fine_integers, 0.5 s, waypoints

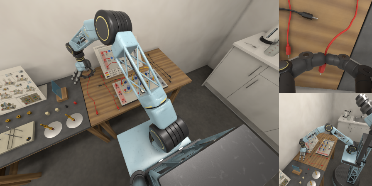R 786 310 92, -6 6 -100, -20 98 7, 0, tips 0 -11 159, 30 123 159, 0 8 161, -30 126 155. Base. Camera 5 173 789, 51 -24 -83, -43 -90 0
78615,31012,9157,3071,-30751,-1039,0,0,-1149,15861,3034,12292,15858,0,772,16056,-3034,12642,15539,0,0,0

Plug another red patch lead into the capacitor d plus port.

68558,20543,16938,7191,-25058,968,0,0,441,14760,3034,12716,15435,0,-1714,14260,-3034,12563,15584,3,0,-3
